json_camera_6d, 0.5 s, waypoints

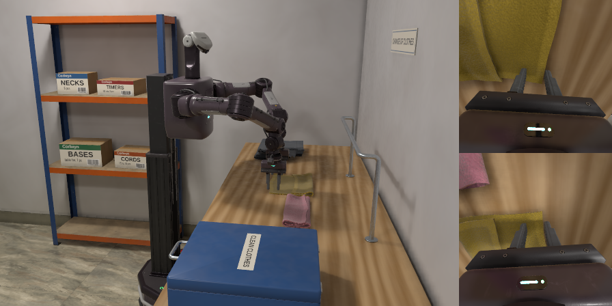R 199 154 1918, 0 97 26, -98 -5 18, 35. L 240 97 2130, 0 97 26, -98 -5 18, 36. Base. Camera 674, 0 -97 -26
{"right": {"position": [0.199, 0.154, 1.918], "rotation": [-0.186, 0.258, -0.948, -0.983, -0.046, 0.180], "gripper": 0.035}, "left": {"position": [0.240, 0.097, 2.130], "rotation": [-0.186, 0.254, -0.949, -0.983, -0.046, 0.180], "gripper": 0.036}, "base": [0.000, 0.000, 0.000]}

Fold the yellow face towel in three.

{"right": {"position": [0.199, 0.161, 1.920], "rotation": [-0.186, 0.258, -0.948, -0.983, -0.046, 0.180], "gripper": 0.035}, "left": {"position": [0.239, 0.106, 2.132], "rotation": [-0.186, 0.254, -0.949, -0.983, -0.046, 0.180], "gripper": 0.036}, "base": [0.000, 0.000, 0.000]}
